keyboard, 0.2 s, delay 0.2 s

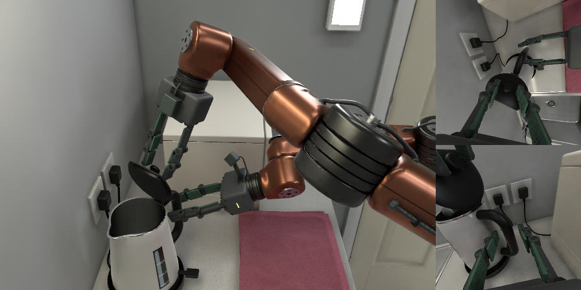R -93 662 740, -92 38 8, 8 -3 100, 50. L -124 502 697, -37 92 -11, 79 25 -56, 44. Camera 811, 0 55 84, 100 0 0

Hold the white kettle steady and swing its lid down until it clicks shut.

R> a2 r2 w2 x34 L> a1 f1 x26
